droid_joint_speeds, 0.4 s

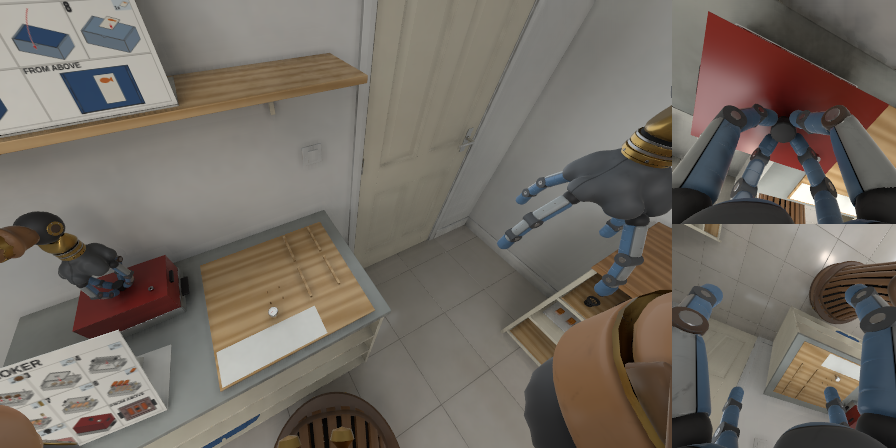R joints 104 95 -64 136 113 -104 -54, 355 -480 529, 0 0 -100, 0 100 0, 195, tips 0 -110 179, 109 0 179, 0 109 179, -109 0 179. L joints 80 87 -111 88 88 -69 -172, 584 655 170, 0 0 -100, 100 -1 0, 31, tips 0 24 179, 25 0 179, 0 -26 179, -25 0 179. Torso joints 522. Base. Camera 112 -10 904, 66 -8 -75, -12 -99 0

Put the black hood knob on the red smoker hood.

[0.00, 0.00, 0.00, 0.00, 0.00, 0.00, 0.00, 0.00, 0.000, 0.000, 0.000, 0.000, 0.000, 0.000, 0.000, 0.000, 0.000, 0.000, 0.000, 0.000, 0.00, 0.00, 0.00, 0.00, 0.00, 0.00, 0.00, 0.80, 0.000, 0.018, 0.001, 0.017, 0.000, 0.001, 0.000, -0.015, 0.001, -0.015, 0.000, 0.001, 0.000, 0.000, 0.000, 0.000]
